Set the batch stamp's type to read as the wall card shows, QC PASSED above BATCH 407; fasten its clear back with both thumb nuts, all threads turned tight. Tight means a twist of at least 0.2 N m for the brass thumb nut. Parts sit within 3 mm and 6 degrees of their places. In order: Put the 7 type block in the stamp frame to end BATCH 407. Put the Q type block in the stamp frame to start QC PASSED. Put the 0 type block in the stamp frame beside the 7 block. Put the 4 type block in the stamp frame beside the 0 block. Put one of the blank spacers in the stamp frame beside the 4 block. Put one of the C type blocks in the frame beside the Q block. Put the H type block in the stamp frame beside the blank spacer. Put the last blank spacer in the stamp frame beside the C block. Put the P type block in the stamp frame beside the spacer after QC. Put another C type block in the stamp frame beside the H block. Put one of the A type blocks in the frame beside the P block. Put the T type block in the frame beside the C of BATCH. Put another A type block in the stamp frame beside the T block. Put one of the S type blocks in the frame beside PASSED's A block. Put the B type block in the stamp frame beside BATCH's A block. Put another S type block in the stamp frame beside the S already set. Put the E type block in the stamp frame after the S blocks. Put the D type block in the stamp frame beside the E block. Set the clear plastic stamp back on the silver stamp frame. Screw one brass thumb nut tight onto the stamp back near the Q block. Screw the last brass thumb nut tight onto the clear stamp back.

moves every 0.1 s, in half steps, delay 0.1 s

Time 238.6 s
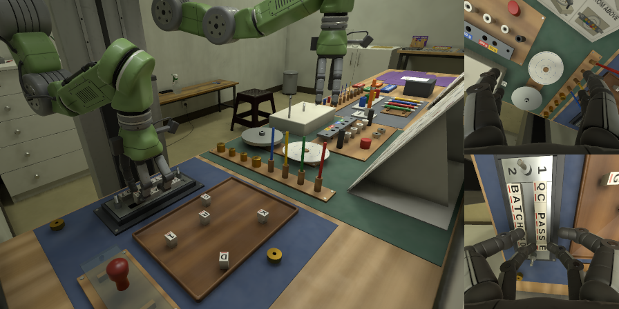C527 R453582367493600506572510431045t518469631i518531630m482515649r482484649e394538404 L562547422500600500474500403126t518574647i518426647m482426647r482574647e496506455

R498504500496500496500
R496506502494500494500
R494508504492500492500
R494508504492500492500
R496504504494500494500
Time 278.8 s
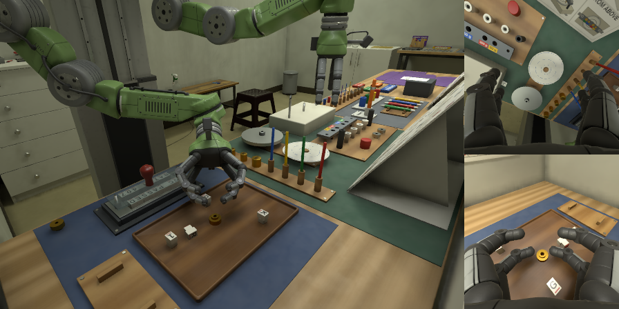C527 R490579352509542410401500490045t518469630i518531630m482519637r482481636e410533406 L562547422500600500474500403126t518574647i518426647m482426647r482574647e496506455

Rm500499503r500501503
Rm500502503r500498503
Rm500504503r500497503
Rm500504503r500496503
Rm500504503r500496503
Rm500498502r500502502
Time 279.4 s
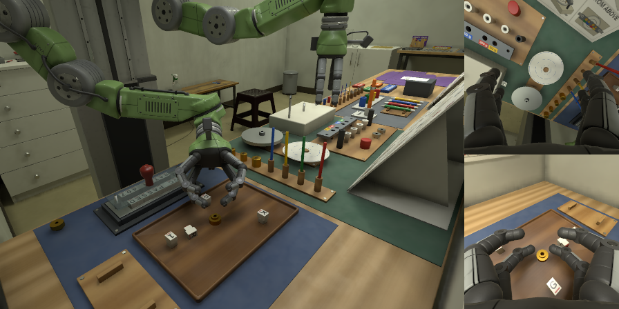C527 R490579352509542410401500490045t518469630i518531630m482521643r482479643e410533406 L562547422500600500474500403126t518574647i518426647m482426647r482574647e496506455

Rm500504503r500496503
Rm500505503r500495503
hold
hold
hold
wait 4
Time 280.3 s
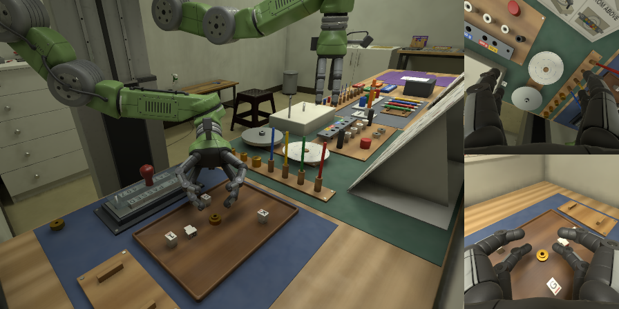C527 R490579352509542410401500490045t518469630i518531630m482526646r482474646e410533406 L562547422500600500474500403126t518574647i518426647m482426647r482574647e496506455

R498510500
R496524502500498500500
R496532502
R498530502
R498524500
R498516500
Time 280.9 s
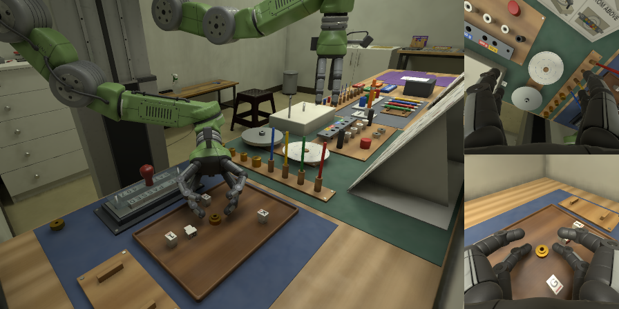C527 R490585352510542410401500489045t518469630i518531630m482526646r482474646e411533406 L562547422500600500474500403126t518574647i518426647m482426647r482574647e496506455

R498508500
hold
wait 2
Rm500493502r500507502
hold
Rm500492501r500508501
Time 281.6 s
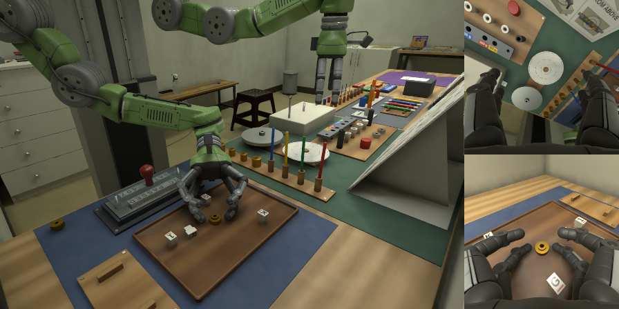C527 R490587352510542410401500489045t518469630i518531630m482525647r482475647e412534406 L562547422500600500474500403126t518574647i518426647m482426647r482574647e496506455

Rm500489499r500510499
Rm500488498r500511498
Rm500488497r500511498
Rm500488497r500512498
hold
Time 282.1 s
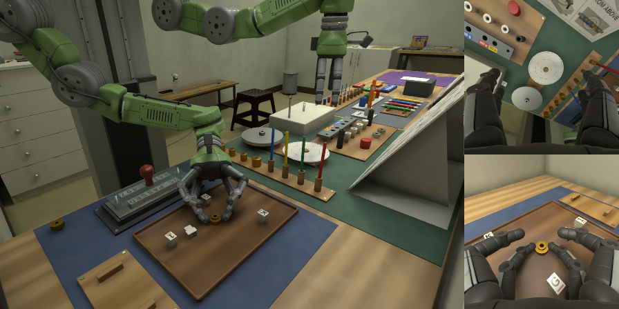C527 R490587352510542410401500489045t518469630i518531630m482518649r482482649e412534406 L562547422500600500474500403126t518574647i518426647m482426647r482574647e496506455

Rr500512497
hold
hold
R496488500
R496474500
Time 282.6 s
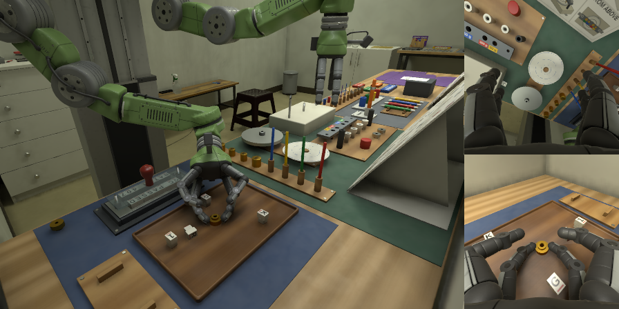C527 R490587352510542410401500489045t518469630i518531630m482518650r482482650e412534406 L562547422500600500474500403126t518574647i518426647m482426647r482574647e496506455

R498460500
R498454500
R498462500504500500500
R500476496512502500500
R502490492530502503500
